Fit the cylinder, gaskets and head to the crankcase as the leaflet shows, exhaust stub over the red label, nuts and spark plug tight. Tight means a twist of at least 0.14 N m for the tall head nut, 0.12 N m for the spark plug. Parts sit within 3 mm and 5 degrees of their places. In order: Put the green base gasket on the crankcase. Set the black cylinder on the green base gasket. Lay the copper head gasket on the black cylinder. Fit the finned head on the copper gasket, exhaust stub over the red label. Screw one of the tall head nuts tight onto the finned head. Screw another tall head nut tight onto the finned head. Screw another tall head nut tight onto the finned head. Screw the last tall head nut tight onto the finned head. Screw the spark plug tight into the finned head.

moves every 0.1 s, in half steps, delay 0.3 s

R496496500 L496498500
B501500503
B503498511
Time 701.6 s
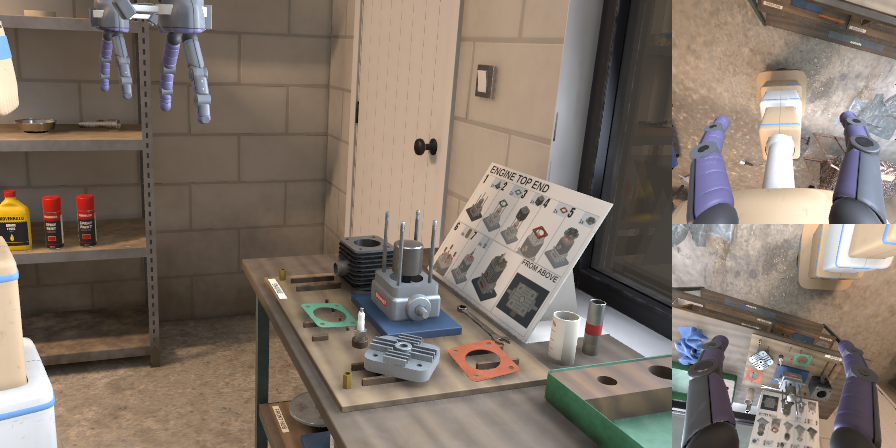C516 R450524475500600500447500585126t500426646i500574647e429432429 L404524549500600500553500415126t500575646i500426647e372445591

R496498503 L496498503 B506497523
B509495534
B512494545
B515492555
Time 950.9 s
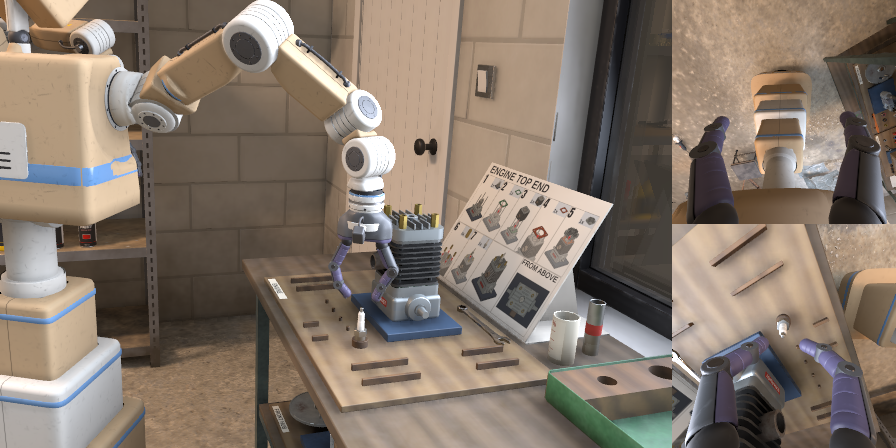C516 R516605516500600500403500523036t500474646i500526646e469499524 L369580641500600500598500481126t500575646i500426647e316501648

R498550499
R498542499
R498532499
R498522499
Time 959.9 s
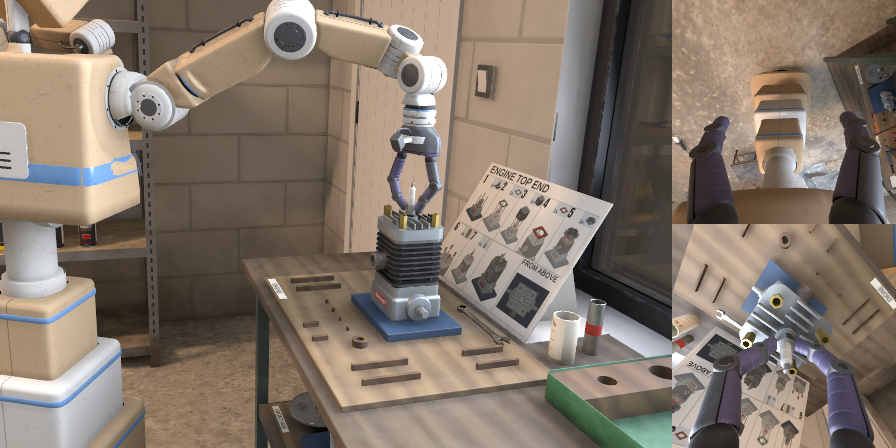C516 R540572548500600500427500569015t500486646i500518646e480495552 L369580641500600500598500481126t500575646i500426647e316501648

R495496497499616502500e503504506
R494496499497618501500e501500507
R494498499498620499500e502502501
R494496499500620500500e501502503
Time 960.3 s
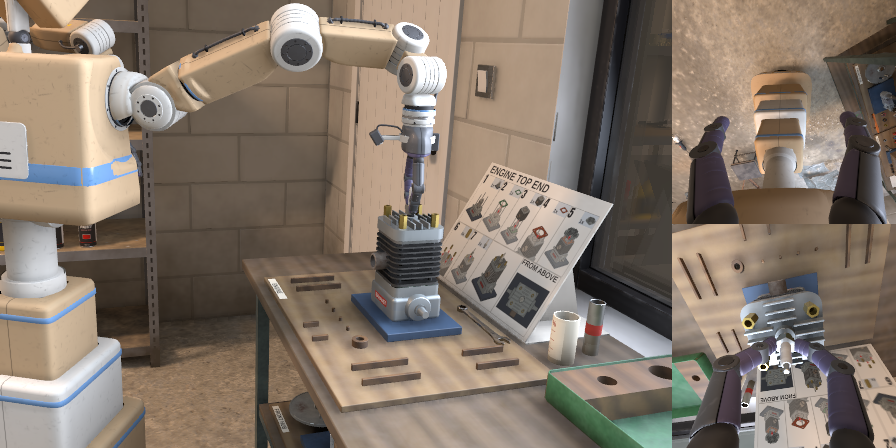C516 R539572547500600501513499599015t500486646i500517646e482499551 L369580641500600500598500481126t500575646i500426647e316501648

R494496499500620500500e501502503
R496496500500618500500e502502505
R495496502501618498500e504504502
R495496502501622498500e504504502
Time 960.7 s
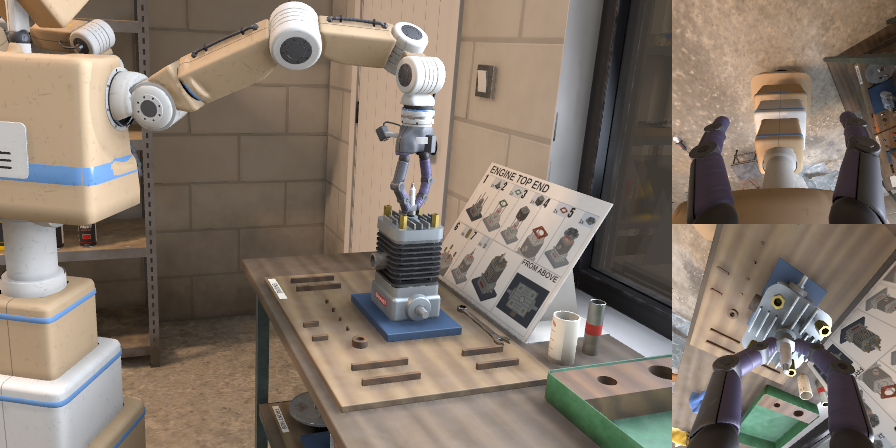C516 R539572548500600500577500564015t500486646i500517646e482498551 L369580641500600500598500481126t500575646i500426647e316501648

R497498501500618500500
R497496501500620500500e509514512
R497496501500610500500
R497496501500572500500
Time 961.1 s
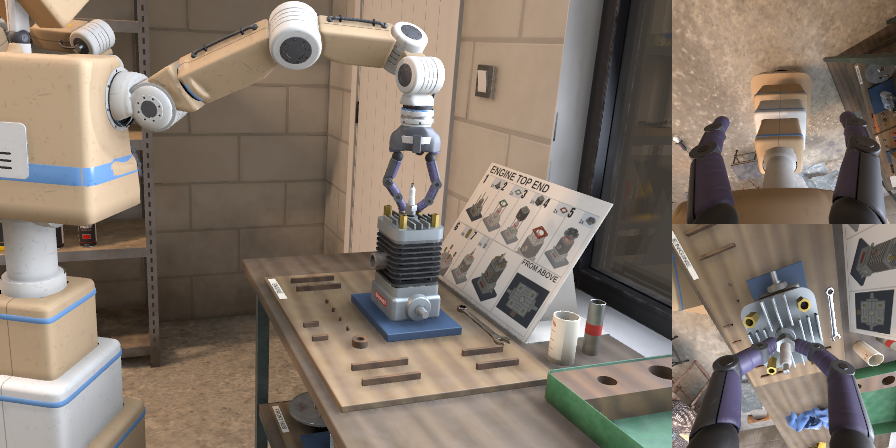C516 R539572548500600500597500475015t500486646i500517646e482499551 L369580641500600500598500481126t500575646i500426647e316501648

R497498501500530500500
R496496500501506498500
R496496500
hold
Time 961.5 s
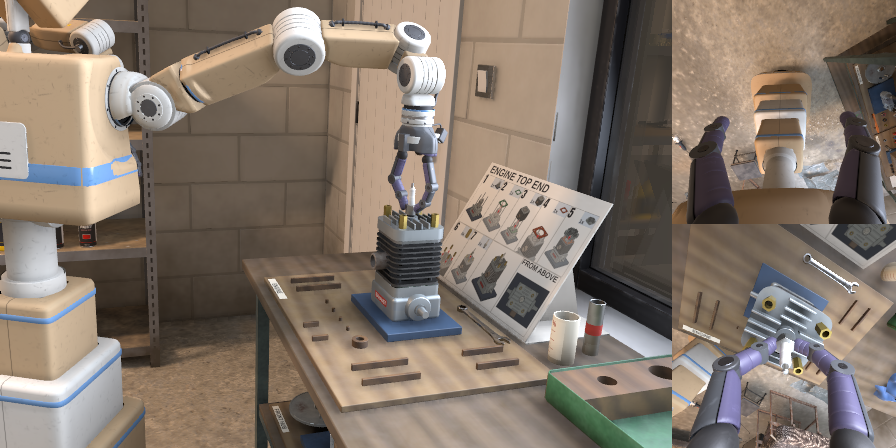C516 R539573548499600500565500424015t500485646i500517646e483501553 L369580641500600500598500481126t500575646i500426647e316501648

Rt500510496i500485494
R496496498t500503499i500495499
R499494497500490500500t500499500i500501500
R500494496500452500500t500497500i500503500
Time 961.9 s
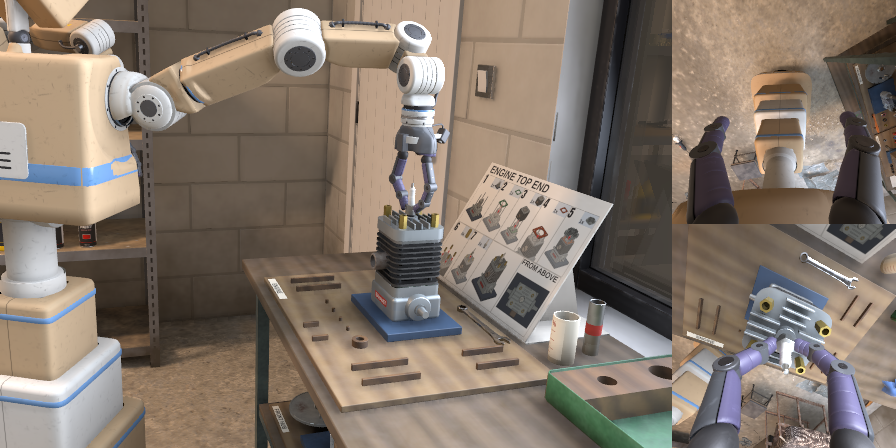C516 R539573548500600500562500422015t500485646i500517646e483501552 L369580641500600500598500481126t500575646i500426647e316501648

R497496496500408500500t500496500i500505500
R495498497500386500500t500493499i500506500e485474494
R495496497501382498500t500493499i500503500
R495496497501384498500t500495499
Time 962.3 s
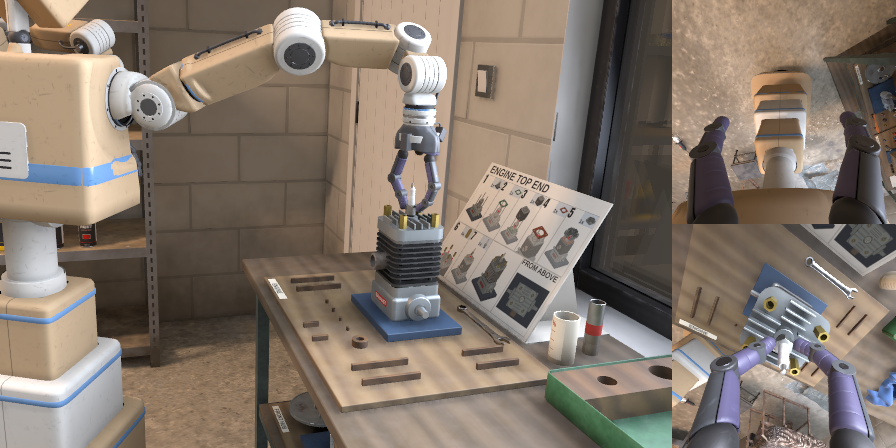C516 R540572548500600500578500437021t500482647i500519646e483501553 L369580641500600500598500481126t500575646i500426647e316501648

R496496498501384498500t500499500i500500501
R496498498500382500500t500501500
R496496498500380500500
R496496498500382500500t500501500
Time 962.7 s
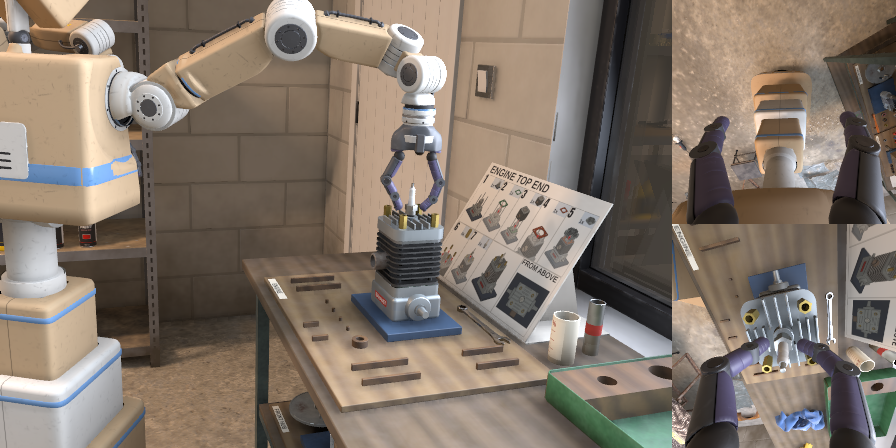C516 R540572548500600500599500515032t500474646i500523646e480495552 L369580641500600500598500481126t500575646i500426647e316501648

R496496498501384498500
R496498500501384498500
R496496498501382498500
R496496498500380500500
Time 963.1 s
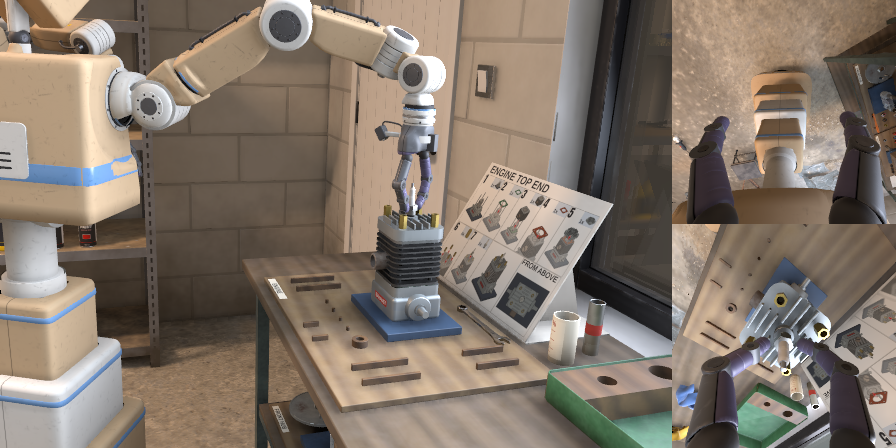C516 R540572548500600500553501585031t500476646i500523647e478491553 L369580641500600500598500481126t500575646i500426647e316501648

R496496498500380500500
R498498499500384500500
R498498499500382500500
R496496498500380500500
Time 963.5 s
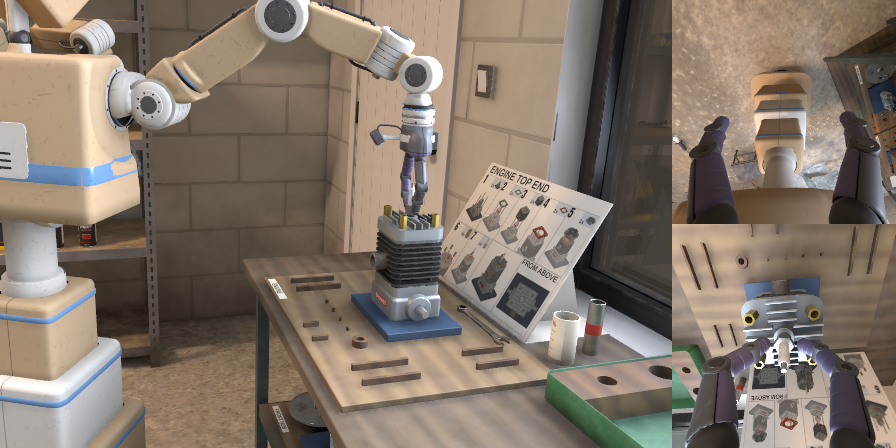C516 R539572548500600500463500593031t500476646i500523647e476488555 L369580641500600500598500481126t500575646i500426647e316501648

R496496498501382498500
R496496498503382499500
R496496498502382501500
R496496498500382500500
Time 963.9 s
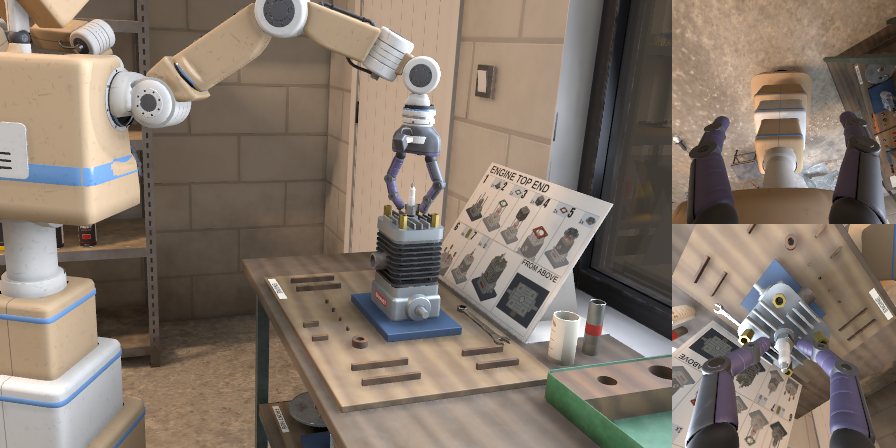C516 R540572548500600499410500543031t500476646i500523647e476488557 L369580641500600500598500481126t500575646i500426647e316501648

R496498498501384498500
R496498498501382498500e515520510
R498496499500382500500
R496496498500382500500
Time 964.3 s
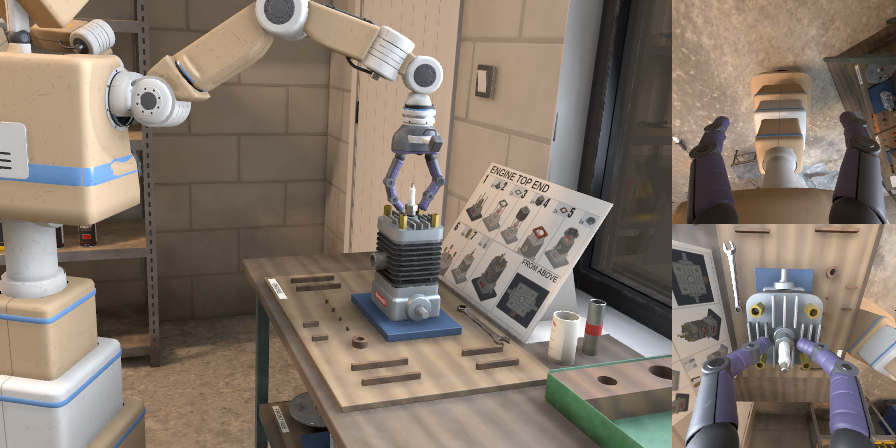C516 R539572548500600500412500452031t500476646i500523647e477489560 L369580641500600500598500481126t500575646i500426647e316501648

R496498500502384501500
R496498498502384501500
R496496498502382501500
R496496498503384499500
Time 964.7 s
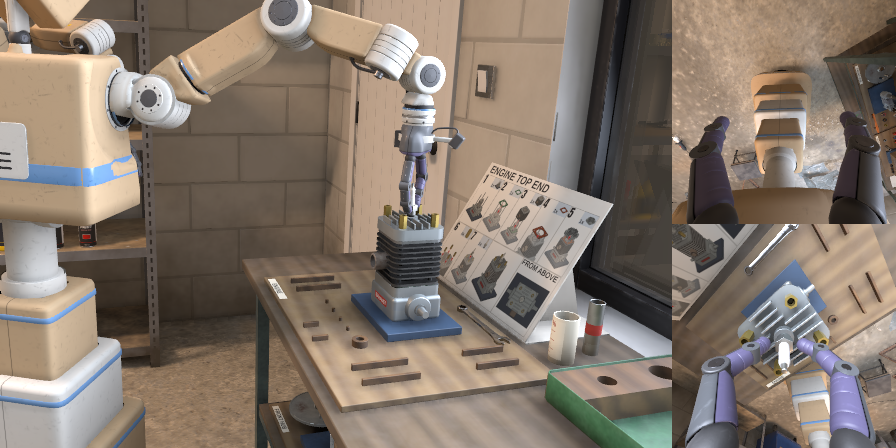C516 R540572548500600499477499403031t500476646i500523647e480493562 L369580641500600500598500481126t500575646i500426647e316502648

R496498500501392498500
R496498500500430500500
hold
R496498498502494501500
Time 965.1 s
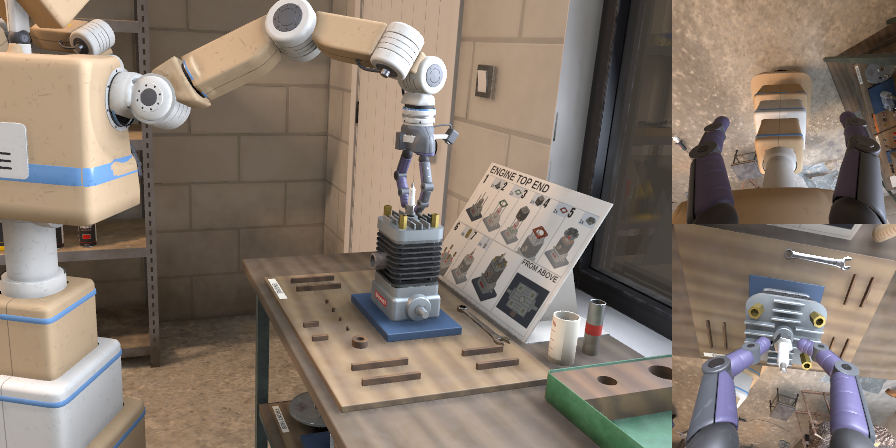C516 R540572548500600500548500412031t500476646i500523647e482496561 L369580641500600500598500481126t500575646i500426647e316502648

hold
hold
R496498500t500504501i500494500
R496500500
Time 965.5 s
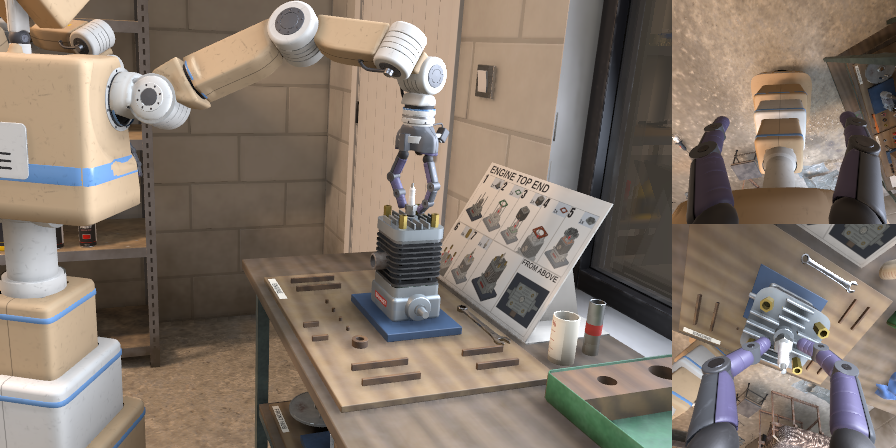C516 R540572548500600500566500425031t500476646i500523647e483498560 L369580641500600500598500481126t500575646i500426647e316502648

Rt500505500i500494500
R495498497500510500500t500506500i500494500
R496498498500550500500t500506500i500494500
R496496498500594500500t500501499i500498499
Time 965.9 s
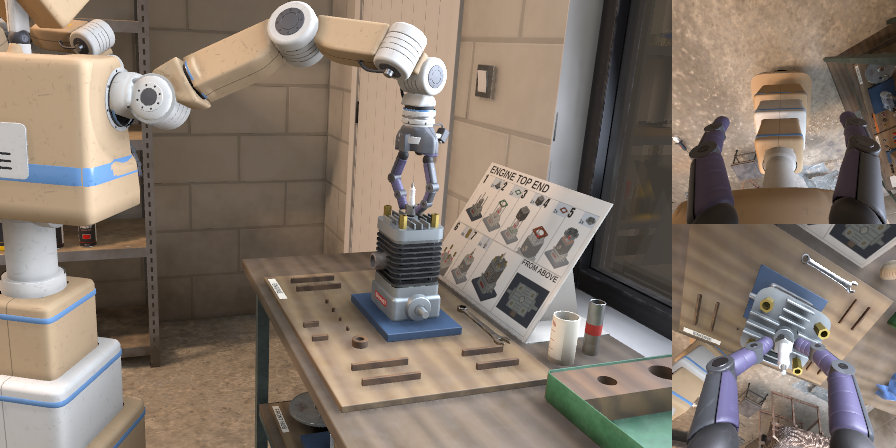C516 R540573548500600500566500425023t500479647i500518647e483498560 L369580641500600500598500481126t500575646i500426647e316502648

R496496498500618500500t500506497i500491496
R496498498498622499500t500511495i500484492
R496498500498624499500t500514494i500480491
R496496500498624499500t500513495
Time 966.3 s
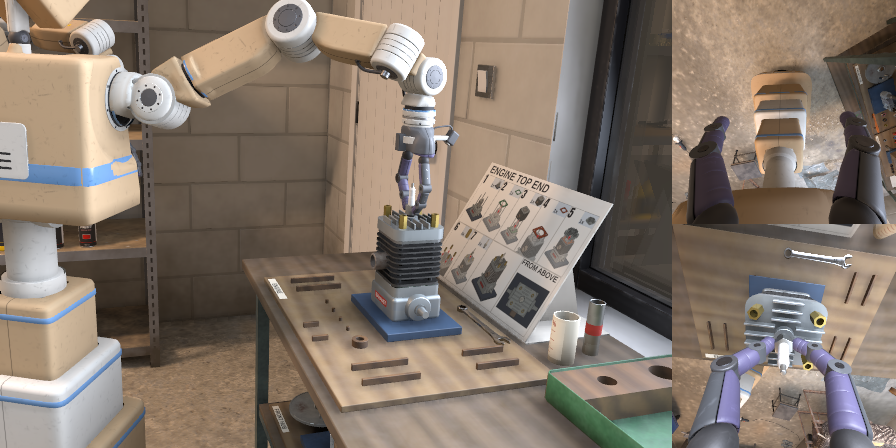C516 R540573548500600500527501404018t500482647i500517647e482496560 L369580641500600500598500481126t500575646i500426647e316502648

R497496501500626500500
R498496499501622498500
R498496499501624498500
R497496501498624499500
